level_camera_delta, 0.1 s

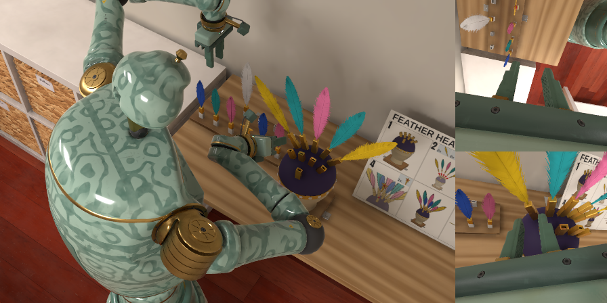R 139 1271 1028, 69 48 55, 72 -49 -49, 22. L -34 1146 1217, 0 100 0, -57 0 -82, 34. Base. Camera 1546, 0 79 61, 100 0 0

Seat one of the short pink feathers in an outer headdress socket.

R499498493506501510500 L500500500 B500500500
